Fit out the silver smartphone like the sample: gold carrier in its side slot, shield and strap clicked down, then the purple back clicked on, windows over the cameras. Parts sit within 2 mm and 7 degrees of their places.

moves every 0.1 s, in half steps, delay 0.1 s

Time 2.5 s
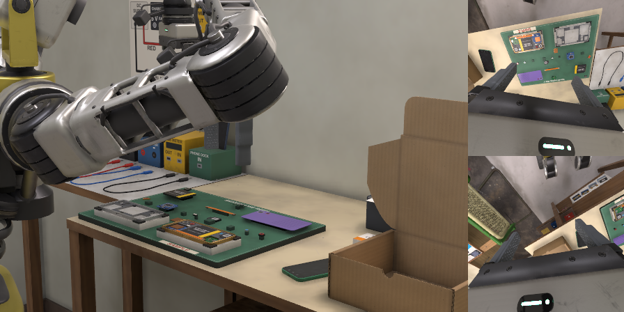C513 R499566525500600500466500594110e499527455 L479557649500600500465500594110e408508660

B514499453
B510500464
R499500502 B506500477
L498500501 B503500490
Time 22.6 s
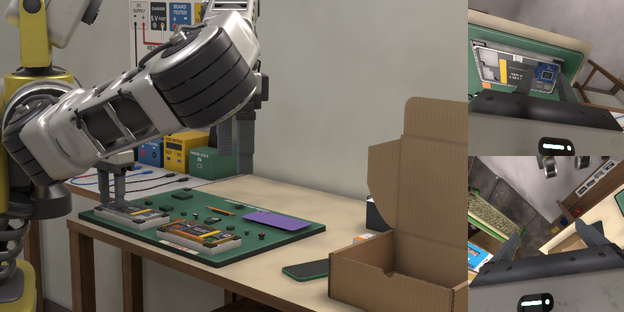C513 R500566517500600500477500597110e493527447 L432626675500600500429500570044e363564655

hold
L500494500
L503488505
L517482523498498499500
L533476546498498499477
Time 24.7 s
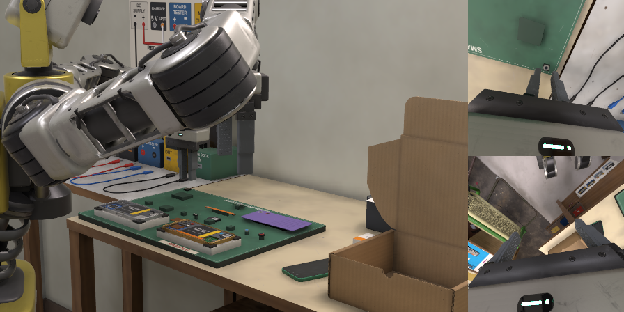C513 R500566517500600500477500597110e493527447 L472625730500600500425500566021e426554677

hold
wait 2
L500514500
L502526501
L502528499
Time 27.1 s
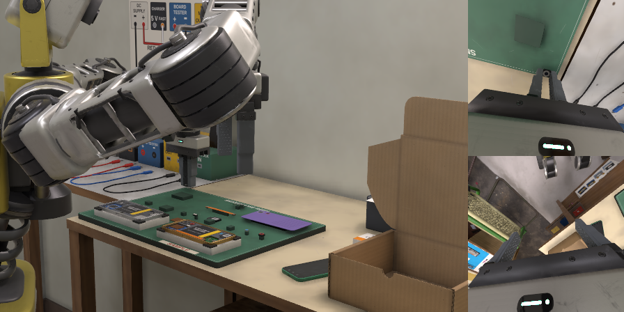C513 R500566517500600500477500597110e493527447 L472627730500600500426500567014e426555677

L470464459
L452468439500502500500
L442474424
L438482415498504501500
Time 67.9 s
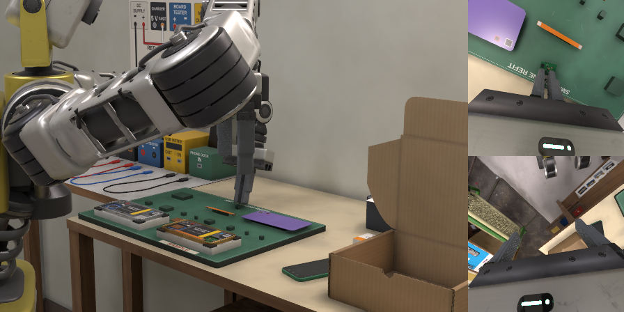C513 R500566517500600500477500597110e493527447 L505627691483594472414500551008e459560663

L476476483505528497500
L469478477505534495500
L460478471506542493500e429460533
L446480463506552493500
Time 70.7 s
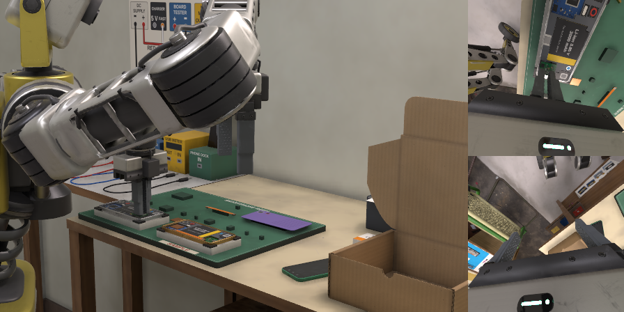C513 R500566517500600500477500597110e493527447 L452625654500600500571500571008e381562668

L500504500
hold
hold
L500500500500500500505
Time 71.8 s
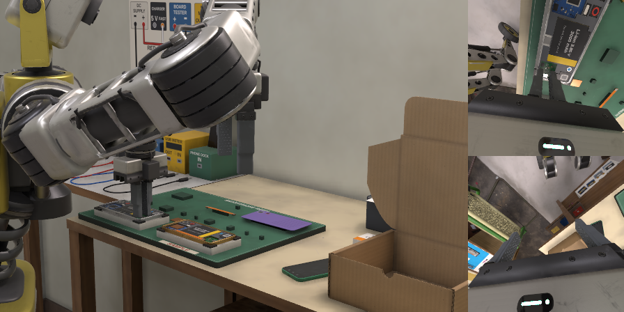C513 R500566517500600500477500597110e493527447 L451626654500600500571500571013e381562668

L493482517500470500500
L488478536500440500508
L486480546500418500500e479518484
L487486550498404499500e481520485
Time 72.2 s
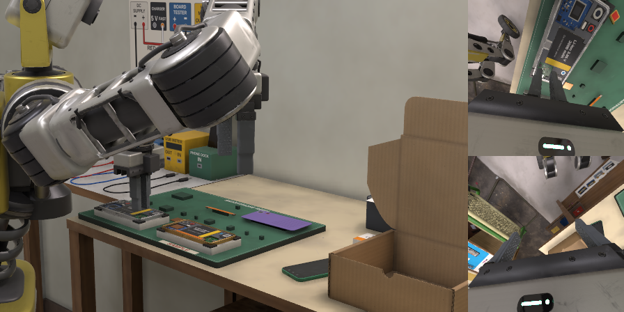C513 R500566517500600500477500597110e493527447 L450622660500600500546500589021e377564666

L486492552500398500500e487516488
L484494552500396500500
L485494550500398500500
L485498550500398500500e493506494
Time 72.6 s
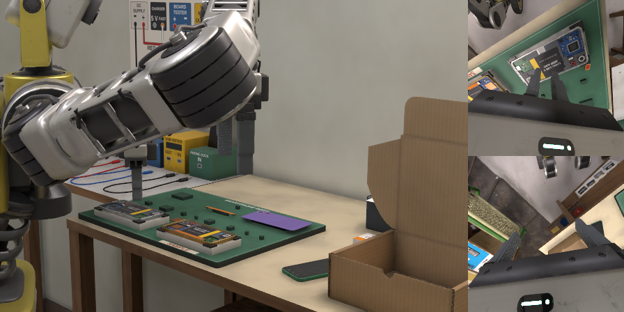C513 R500566517500600500477500597110e493527447 L447620671500600500471500596021e374566664

L484500552500398500500e497510495
L484502552500398500500e497512495
L484504552500396500500e502508499
L485506550500396500500e502508499
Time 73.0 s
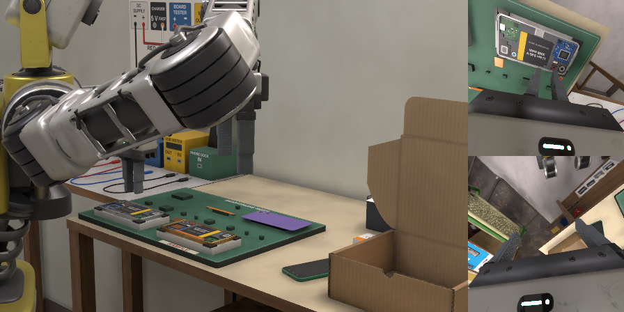C513 R500565517500600500477500597110e493527447 L443620682500600500412500548021e374568663

L485510550500398500500e506506502
L485514548500402500500e504506501
L488516538502424501500e504506501
L492516529502450501500e504504501
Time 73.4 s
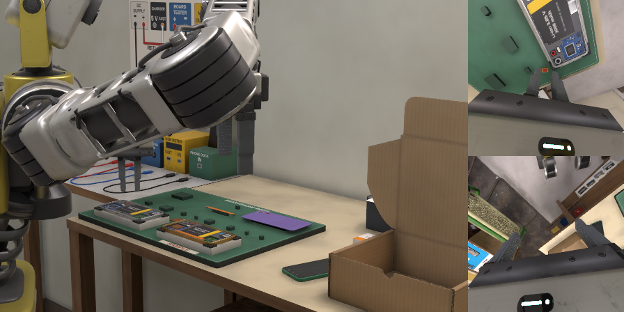C513 R500566517500600500477500597110e493527447 L440622693500600500403500476021e374570663

L495514517500474500500
L498510508
hold
hold
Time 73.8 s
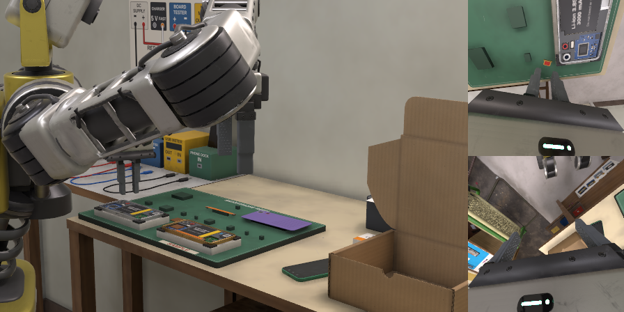C513 R500566517500600500477500597110e493527447 L439625696500600500409500459021e375570663

hold
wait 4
L500514500
L500526500
L500528500
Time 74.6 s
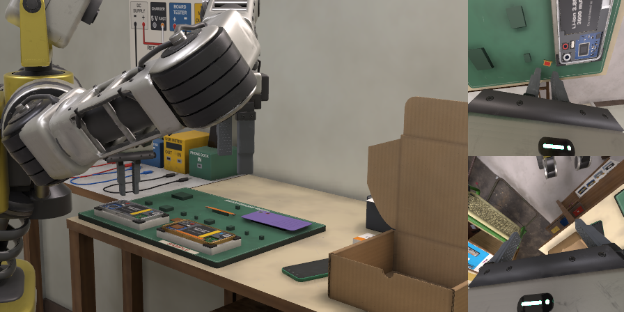C513 R500566517500600500477500597110e493527447 L439627696500600500408500460021e375570663

L500524500
L500516500
L500508500
L500504500
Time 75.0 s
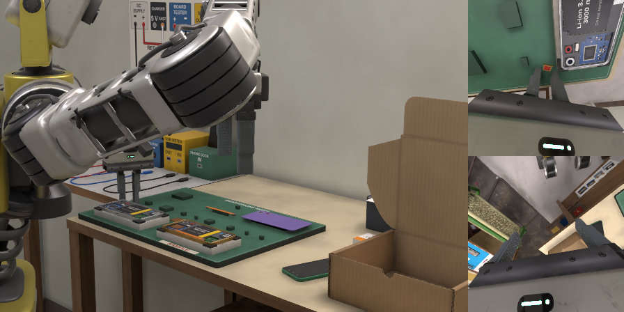C513 R500566517500600500477500597110e493527447 L439631696500600500408500460021e375569663

hold
hold
L500500500500500500494
hold
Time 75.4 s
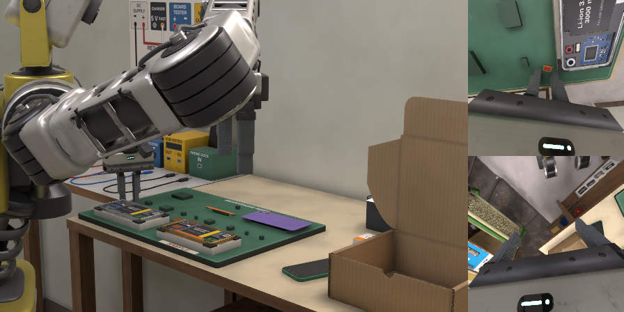C513 R500566517500600500477500597110e493527447 L439632696500600500408500460020e375569663

L500500500500500500497
hold
L500500500500500500496
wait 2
L500490500
L500478500
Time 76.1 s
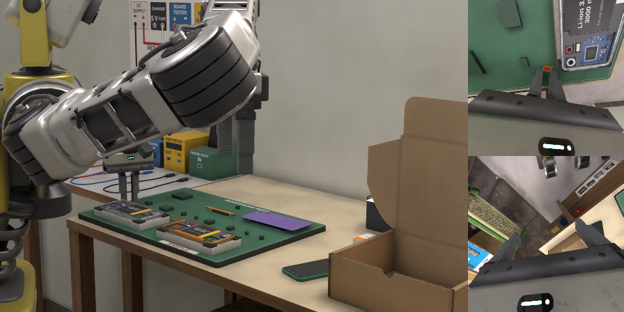C513 R500566517500600500477500597110e493527447 L439631696500600500408500460014e375569663

L500470500
L503464503500506500500e505500503
L524468517500530500500e523494516
L546476531500558500500e545478533
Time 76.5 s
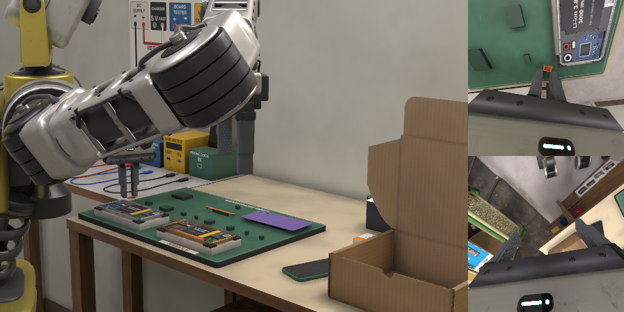C513 R500566517500600500477500597110e493527447 L440624696500600500407500464014e377569665

L558490538500582500500e561468541
L561502541502596501500e564464538
L559516541502600501500
L554526537500596500500
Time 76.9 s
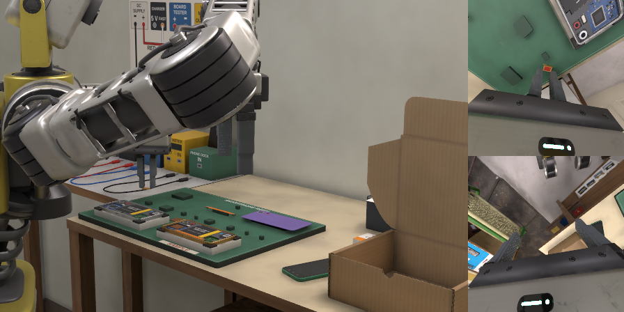C513 R500565517500600500477500597110e493527447 L453623705500600500404500527014e391561673

L538530527501576498500
L521526514501552498500
L507520506502526499500
L501512502500508500500
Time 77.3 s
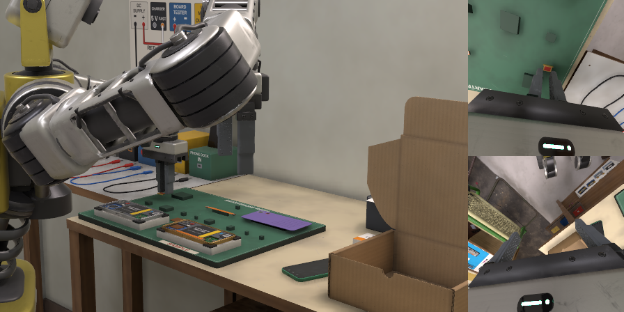C513 R500566517500600500477500597110e493527447 L460629710500600500428500570014e399556675

hold
hold
hold
L500502500
hold
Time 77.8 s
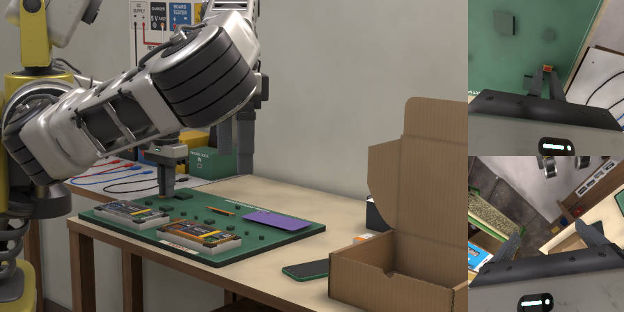C513 R500566517500600500477500597110e493527447 L460630710500600500429500571014e400556676

L500504500
L500508500
hold
L500502500500500500510
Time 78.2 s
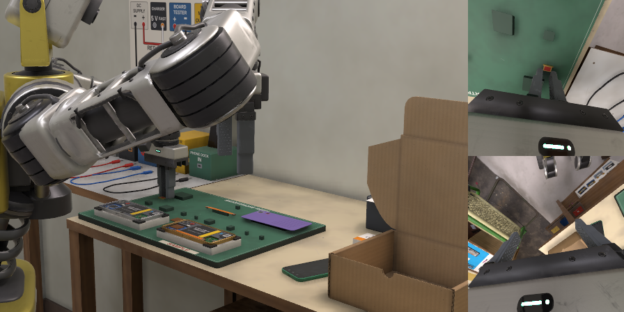C513 R500566517500600500477500597110e493527447 L460631710500600500429500571014e400556676

L500500500500500500505
hold
hold
hold
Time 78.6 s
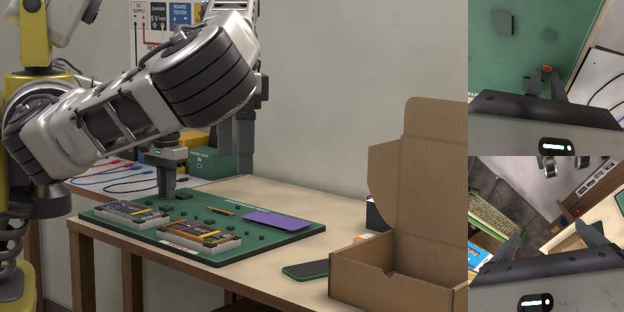C513 R500566517500600500477500597110e493527447 L460631710500600500429500571019e400556676

hold
L500494500
L500486500
L500480500
L499476498
L494476492
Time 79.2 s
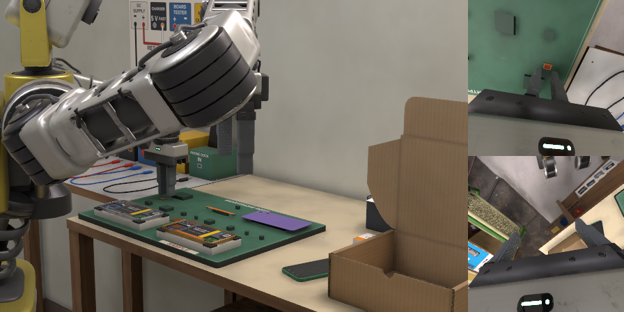C513 R500566517500600500477500597110e493527447 L460628710500600500429500571019e399556675

L487478486500500500506
L482486483
L480496480
L485502486
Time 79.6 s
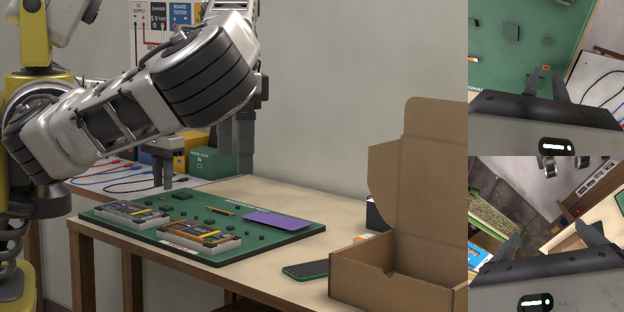C513 R500566517500600500477500597110e493527447 L457624707500600500429500571025e393559674

L492504492e488496497
hold
hold
hold
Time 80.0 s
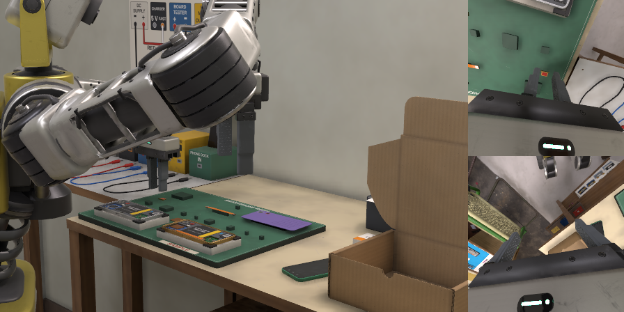C513 R500566517500600500477500597110e493527447 L455625705500600500429500571025e392558673

hold
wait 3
L500514500
L500526500
L498530499
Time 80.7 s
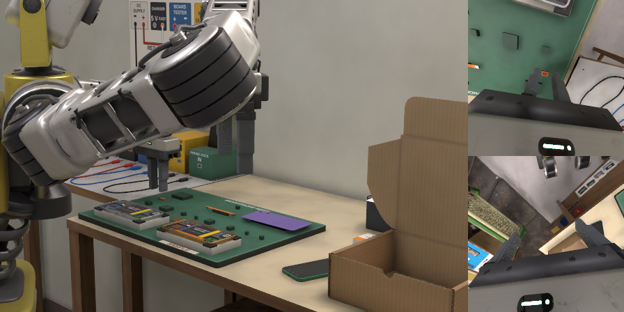C513 R500566517500600500477500597110e493527447 L455627705500600500429500571025e392558673

L500524500
L500516500
L500508500
hold
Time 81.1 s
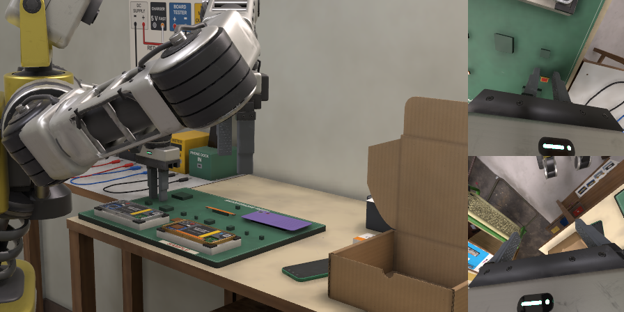C513 R500566517500600500477500597110e493527447 L455631705500600500429500571025e393558674

hold
L500500500500500500494
hold
hold
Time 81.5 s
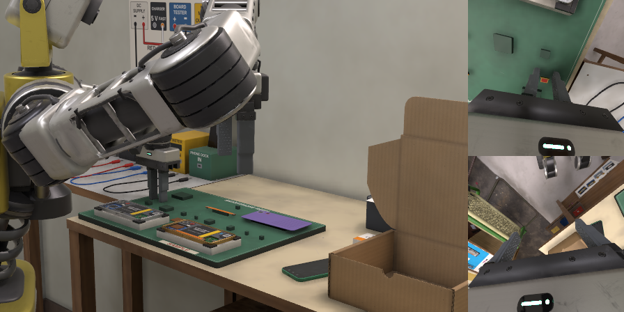C513 R500566517500600500477500597110e493527447 L455631705500600500429500571019e393558674

hold
L500500500500500500497
hold
L500500500500500500496
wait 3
L500494500
L500486500
L500478500
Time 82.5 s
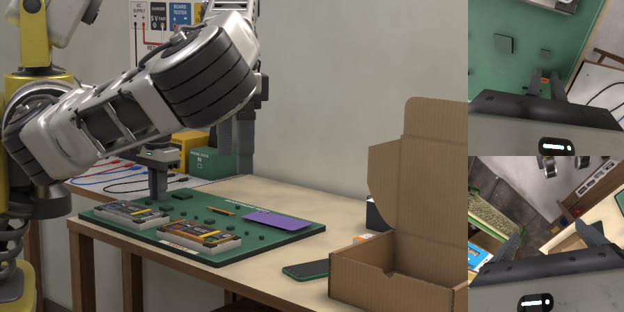C513 R500566517500600500477500597110e493527447 L455631705500600500429500571018e393558674

L499474498
L490468477
L479466453502500499500
L469470432
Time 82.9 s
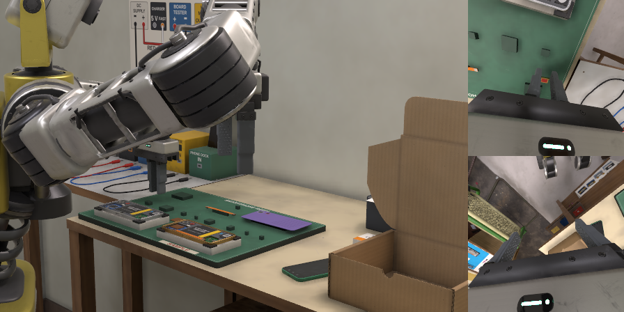C513 R501566517500600500477500597110e493527447 L454624701500600500429500571018e387560671

L464478418501500498500e435528464
L462486411501500498500
L462492411501500498500
L460500411501500498500
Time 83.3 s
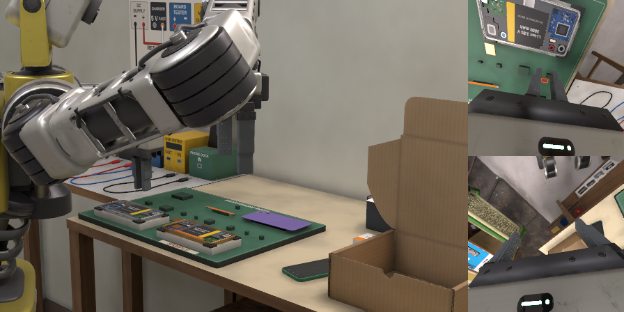C513 R500566517500600500477500597110e493527447 L446620684502600503429500571018e373564663

L460504409501500498500e448514455
L460512411e450514454
L463518415500500500500e456508455
L475520439501500498500e468504465
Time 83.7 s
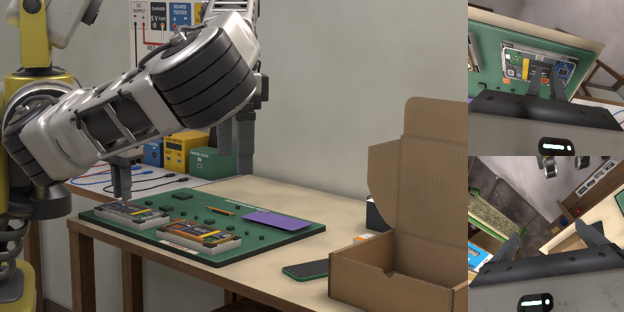C513 R500566517500600500477500597110e493527447 L437621664504600504429500571018e362567653

L487518465e481502478
L492514483
L496510493
hold
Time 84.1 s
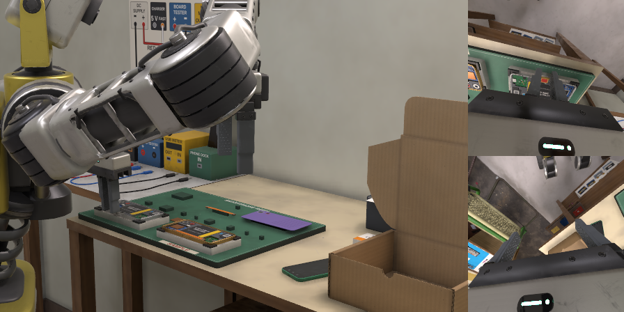C513 R500566517500600500477500597110e493527447 L434625657504600504429500571018e360567650

hold
hold
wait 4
L500506500500502500500
L500512500
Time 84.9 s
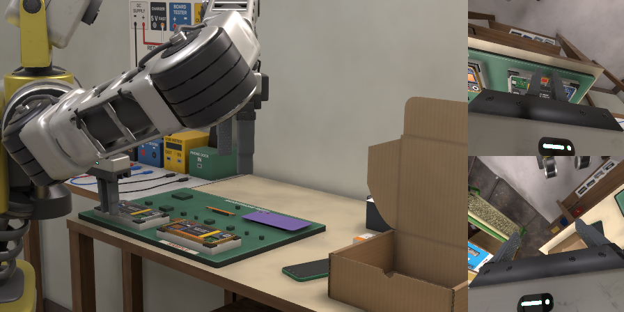C513 R500566517500600500477500597110e493527447 L434626657504600504430500571018e360567650

L500512500
L499508502
L501504502
L503500503
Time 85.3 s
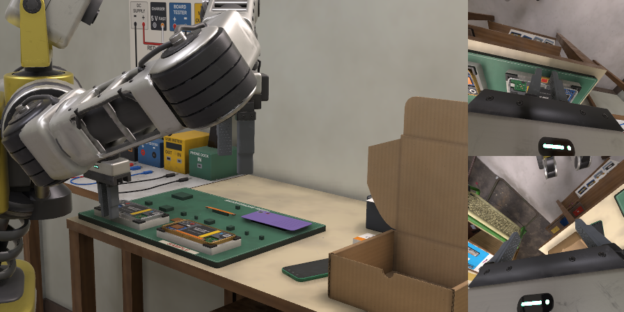C513 R500566517500600500477500597110e493527447 L434627658504600504430500571018e360567650

L503498503
L503500503
hold
L502502501
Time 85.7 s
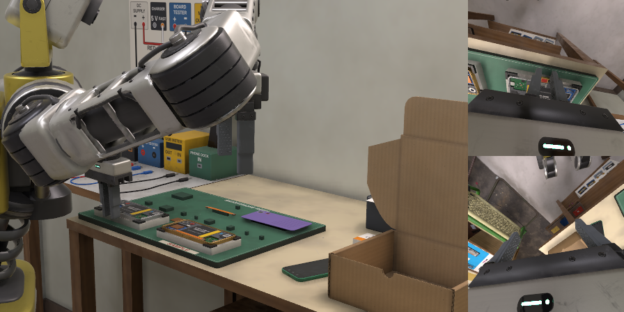C513 R500566517500600500477500597110e493527447 L435627658504600504430500571018e360567651

hold
L501502502
L501500502
L503498503
hold
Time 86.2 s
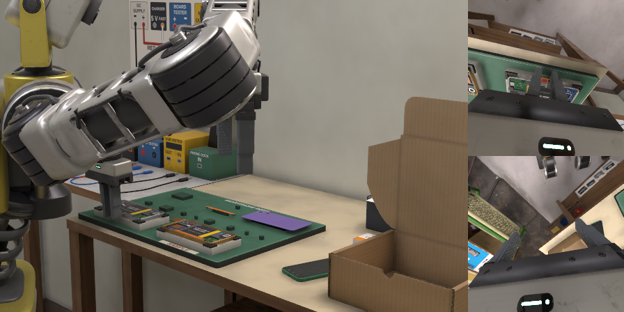C513 R500566517500600500477500597110e493527447 L435628658504600504430500571018e361567652

hold
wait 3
L498500499
L495500495
L493498494
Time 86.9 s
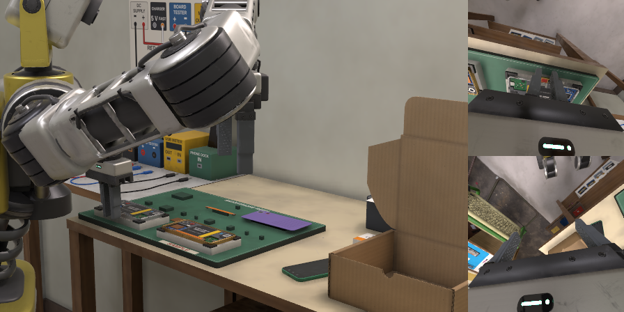C513 R500566517500600500477500597110e493527447 L435628658504600504430500571018e360566651

hold
L500500500
L501500502
L503500503e504510501
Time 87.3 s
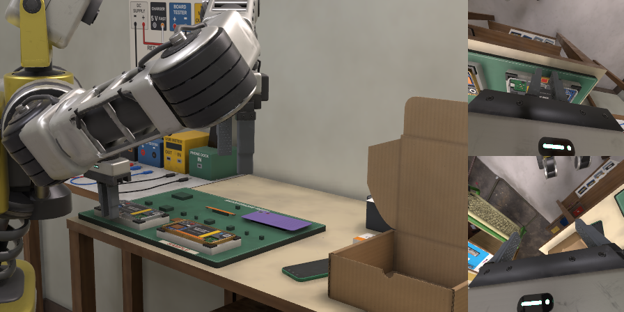C513 R500566517500600500477500597110e493527447 L434627658504600504430500571018e360566651

L503500503e502508501
L503500503
L502502501
hold
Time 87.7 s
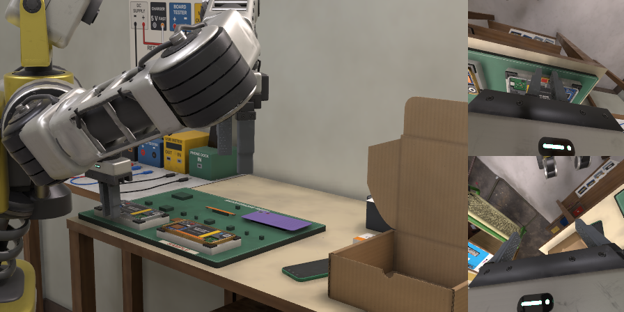C513 R500566517500600500477500597110e493527447 L435627658504600504430500571018e361567651

L501502502
hold
L503500503
hold
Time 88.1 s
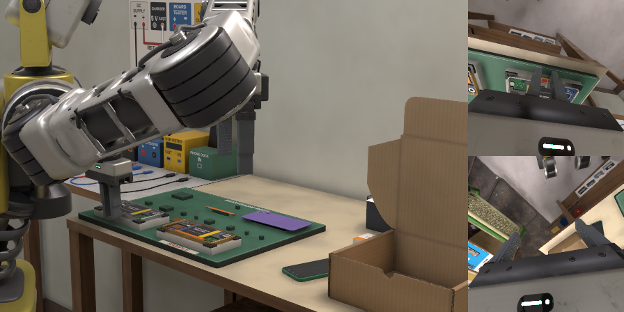C513 R500566517500600500477500597110e493527447 L435628658504600504430500571018e361567651

hold
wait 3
L499500498
L495498495
L493498494
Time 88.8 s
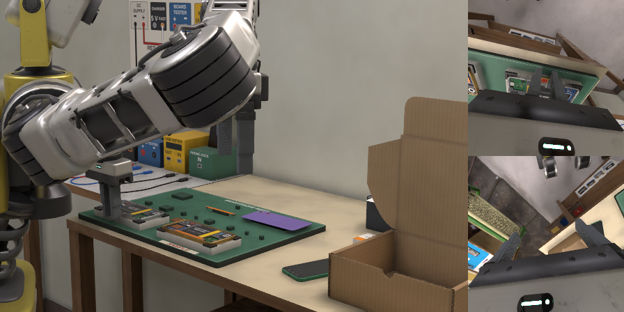C513 R500566517500600500477500597110e493527447 L435628658504600504430500571018e360567651

hold
L502500501
L503500503
hold
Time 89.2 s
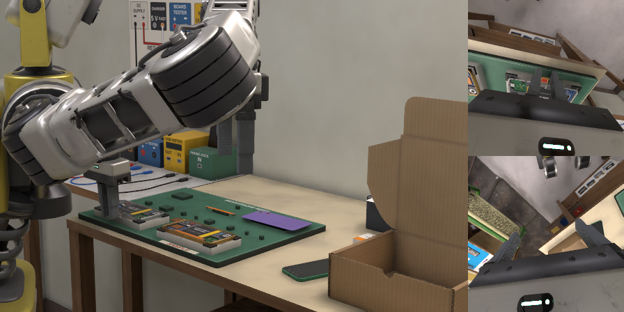C513 R500566517500600500477500597110e493527447 L434627658504600504430500571018e360567651

L501500502
hold
L501500502
L502502501
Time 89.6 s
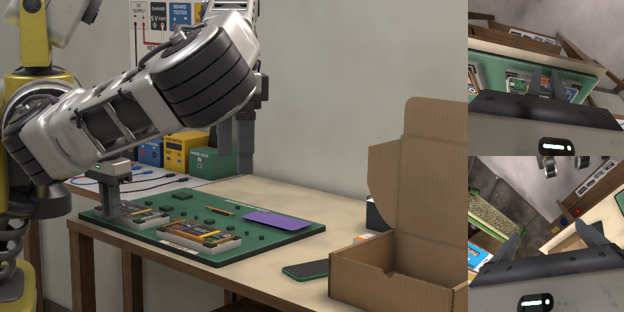C513 R500566517500600500477500597110e493527447 L435627658504600504430500571018e360567651

L502502501
L501500502
L503500503
L503500503
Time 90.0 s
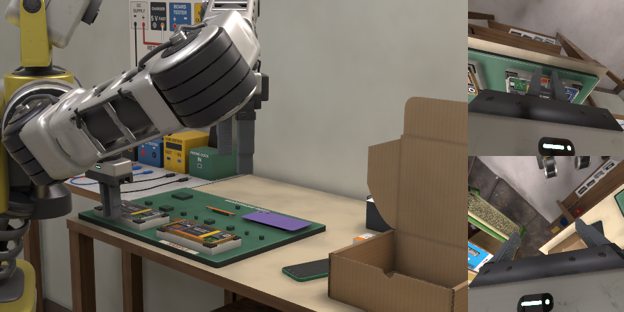C513 R500566517500600500477500597110e493527447 L435628658504600504430500571018e361567651

hold
hold
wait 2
L498500499
L495500495
